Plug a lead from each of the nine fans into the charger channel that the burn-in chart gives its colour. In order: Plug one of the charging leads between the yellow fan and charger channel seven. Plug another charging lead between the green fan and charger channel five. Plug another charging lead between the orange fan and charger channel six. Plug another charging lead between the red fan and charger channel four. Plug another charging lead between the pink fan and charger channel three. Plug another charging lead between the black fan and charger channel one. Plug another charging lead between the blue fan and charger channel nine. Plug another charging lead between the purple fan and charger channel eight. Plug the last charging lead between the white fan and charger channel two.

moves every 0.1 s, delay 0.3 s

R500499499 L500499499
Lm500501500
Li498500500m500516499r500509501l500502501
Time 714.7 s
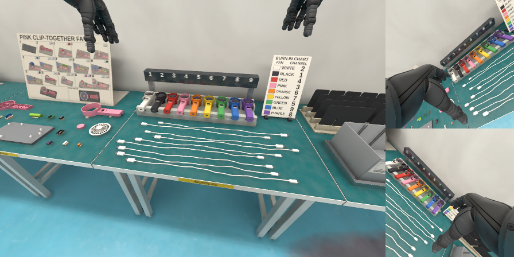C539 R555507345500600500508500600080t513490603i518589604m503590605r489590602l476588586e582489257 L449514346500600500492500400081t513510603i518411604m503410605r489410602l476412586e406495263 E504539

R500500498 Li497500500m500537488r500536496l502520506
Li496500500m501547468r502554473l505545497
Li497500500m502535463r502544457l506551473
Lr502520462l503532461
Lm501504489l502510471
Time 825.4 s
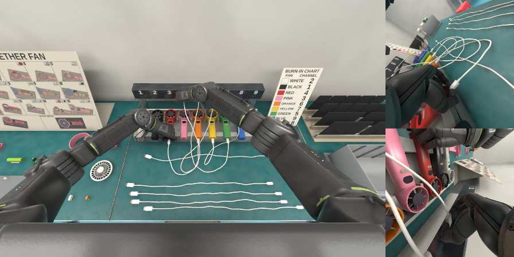C556 R488635386499573569400506492014t516520590i514557592m505537554r491535548l481535543e554586301 L471659342502599513401501510000t518470589i515452591m506462552r491463547l481465542e410597280 E500556

Rm500500503 L501499500i500499500
Rr500499502 L500500499t499502500i500498500
Rm500500501r500500502l500500501 Lt499502500i500498500
Lt499504500i499496499
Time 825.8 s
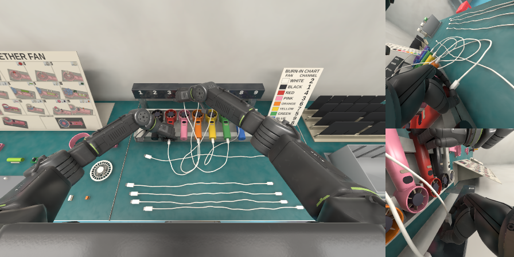C556 R488635386499573569400506492013t514521590i514558592m505537561r492534553l482533549e554586300 L471659341502599513400501510002t519471590i515451592m506462552r491463547l481465542e410597280 E500556

Lt499504500
Lt500504500
L501499499t500502500
Lt500501500
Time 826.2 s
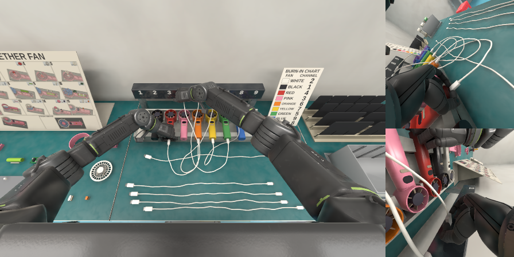C556 R488635385499573569400506492013t514521590i514558592m505537562r492533555l482533550e554586300 L471659341502599513400501510007t518474589i515447591m506462552r491463547l481465542e410597279 E500556

L501499498504500500500t500499500i500501500
L500500495511500499500
L499501492517500499500
L499501490521500498500t499499500i500499500m500501503r500501502l500501502e480502477
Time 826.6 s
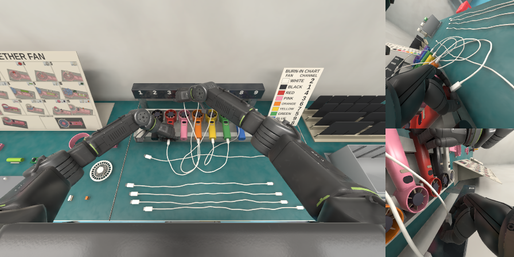C556 R488635385499573569400506492013t514521590i514558592m505537562r492534555l482533550e554586300 L471659341502599513400501510010t518477589i515446591m506462552r491463547l481465542e410596279 E500556

L499500490522500498500t498500501m500501506r500501503l501501504
L499501490523500498500t497500501i500499501m500502506r500501503
L499501490522500498500m500500505r500502505l501501505
L500501490522500498500t498501500m499500504
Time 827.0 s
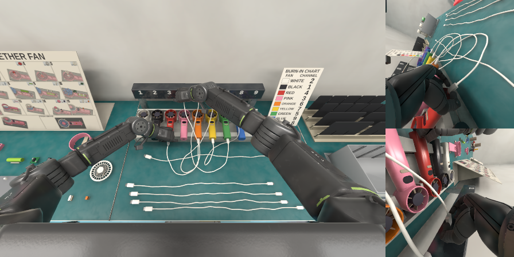C556 R488635385499573569400506492013t514521590i514558592m505537562r492534555l482533550e554586300 L471659340503595530400500510008t518476589i515446591m506463553r491464547l481465543e405597274 E500556

L500500491520500498500m499499503r500500503l500501503
L500500494516500498500m500500502r500500502
L500500497511500499500r500500502l500500501
Lm500500501
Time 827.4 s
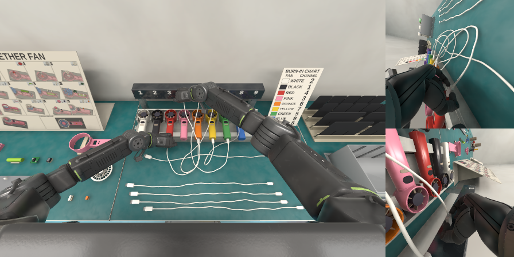C556 R488635385499573569400506492013t514521590i514558592m505537562r492534555l482533550e554586300 L471660338505584554400500510009t515476590i515445592m506464560r491466553l482467548e400599265 E500556

hold
hold
L501499499t500498501i500503500
Lt500495501i500505500
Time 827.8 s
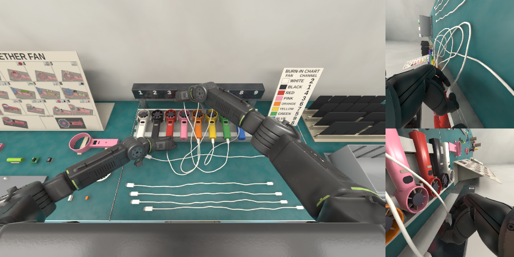C556 R488635386499573569400506492013t514521590i514558592m505537562r492534555l482533550e554586300 L470660337506574567400500510009t515476590i515445592m505464562r491466555l482467550e398600260 E500556

Lt500496500i500505500
Lt500497500i501506500
Li501506500
Lt500500499i501504498
Lt501491494i502510493m500500498r500500498l500500498
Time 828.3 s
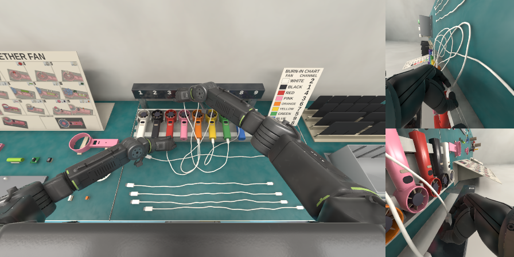C556 R488635386499573569400506492013t514521590i514558592m505537562r492534555l482533550e554586300 L470660337506574567400500510004t515473591i515449592m505464562r491466555l482467550e398600260 E500556

Lt502482488i503515487m500500497l501500498
Lt503480487i504517486r500500498
Lt503480488i504519486m500500497r500500498l501499498
Lt503479488r500500498
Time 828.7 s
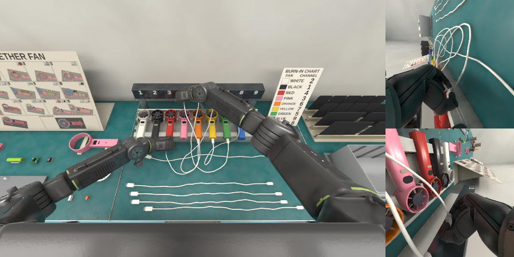C556 R488635386499573569400506492013t514521590i514558592m505537562r492534555l482533550e554586300 L470660337506574567400500510003t514473590i516452592m505464562r491466555l482467550e398600260 E500556

Lt503479487m500500497r500500498l500500498
L500499501r500500498l500500498
hold
L501499502m500500498r500500498l500499498
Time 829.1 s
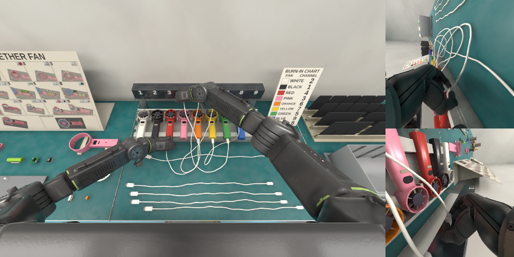C556 R488635386499573569400506492013t514521590i514558592m505537562r492534555l482533550e554586300 L470660337506574567400500510002t515472590i516452592m505464558r491466552l482467547e398600260 E500556

hold
R501499499 L501499502
Lm500499498r500499498l500499499
L500499502
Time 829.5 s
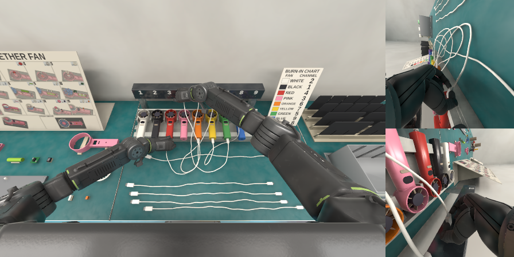C556 R488635386499573569400506492013t514521590i514558592m505537562r492534555l482533550e554586300 L470660337506574567400500510002t515472590i516452592m505464555r492466549l482466545e398600260 E500556

hold
hold
hold
L501499499t502481488i504519486r500499499
L501499497t502482489i504518487
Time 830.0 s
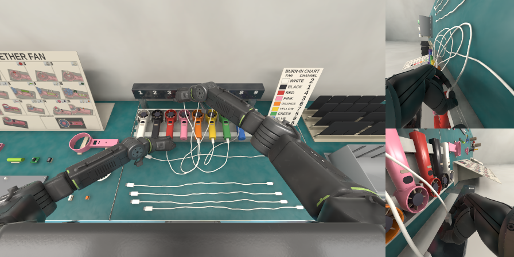C556 R488635386499573569400506492013t514521590i514558592m505537562r492534555l482533550e554586300 L470660337506574567400500510002t515472590i516452592m505463553r492465547l482465543e398600261 E500556

L500499494t502483490i504517488
L500499493
L501499494i504516489
Lt502484490
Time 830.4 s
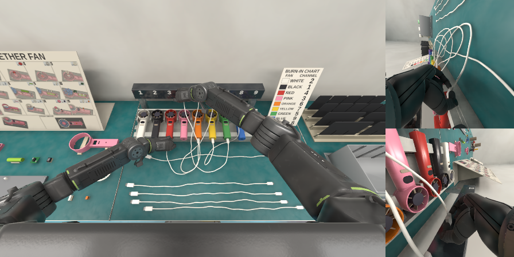C556 R488635386499573569400506492013t514521590i514558592m505537562r492534555l482533550e554586300 L470660337506574567400500510002t515472590i515452592m505463553r492464547l482465543e398600260 E500556

hold
hold
L502498500494498498500
L502496501488496497500
